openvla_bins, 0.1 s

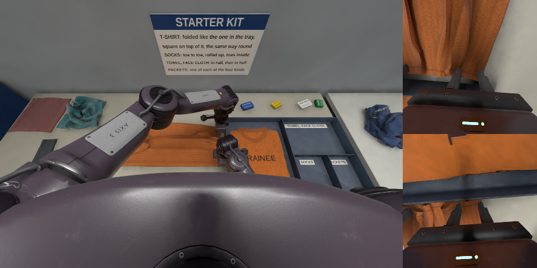R 98 135 705, 0 45 89, 1 89 -45, 39. L 96 -20 783, 0 45 89, -1 -89 45, 38. Base. Head 0 63. Camera 711, 0 -45 -89

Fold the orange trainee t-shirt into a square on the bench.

128 128 128 128 128 128 90 128 129 129 128 128 128 89 128 128 128 128 128
